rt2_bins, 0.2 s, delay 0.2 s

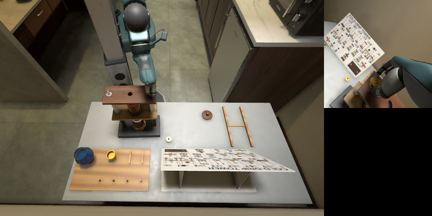R 36 -476 325, 0 0 -100, -8 -100 0, 12, tips 8 28 124, 21 65 125, 7 45 69. Base. Camera -9 -842 787, 12 52 -85, 97 -24 -1

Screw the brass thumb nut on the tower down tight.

0 128 128 128 128 128 128 218 128 119 129 127 137 129 128 128 128 128 128 128
